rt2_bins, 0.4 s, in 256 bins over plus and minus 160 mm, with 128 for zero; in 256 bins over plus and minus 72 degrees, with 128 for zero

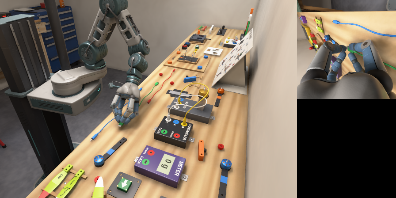R 401 -129 44, -7 -72 -69, 75 42 -52, 15, tips 0 -13 155, 22 0 157, 0 21 157, -14 0 154. Base. Camera 677 -719 570, -22 81 -55, 96 26 1

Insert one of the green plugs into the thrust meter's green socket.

0 157 91 142 131 128 152 254 128 128 128 128 128 128 128 128 128 128 128 128 128 128 128
